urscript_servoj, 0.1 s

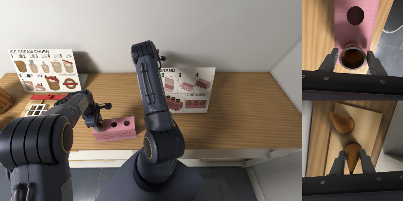R joints 34 56 -32 57 2 52 78, 407 -672 871, -12 -17 -98, -81 59 0, 30. L joints -57 71 -24 74 10 54 80, 425 -162 924, -2 2 -100, -67 74 3, 60. Torso joints 590. Base. Head -55 55. Camera 15 -63 1594, 33 -47 -82, -82 -57 0
servoj([0.5986, 0.9756, -0.5581, 0.9965, 0.0302, 0.9123, 1.3538]) # right
rq_move(185) # right
servoj([-0.9939, 1.2323, -0.4116, 1.2939, 0.1832, 0.9422, 1.4043]) # left
rq_move(117) # left
set_torso([0.590])
set_base([0.000, 0.000, 0.0000])
set_head([-0.9604, 0.9538])

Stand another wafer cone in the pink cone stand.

servoj([0.5914, 0.9426, -0.5577, 1.0095, 0.0299, 0.9306, 1.3447]) # right
rq_move(195) # right
servoj([-1.0005, 1.2106, -0.4158, 1.2925, 0.1796, 0.9656, 1.4063]) # left
set_base([0.000, 0.000, 0.0003])
set_head([-0.9582, 0.9542])
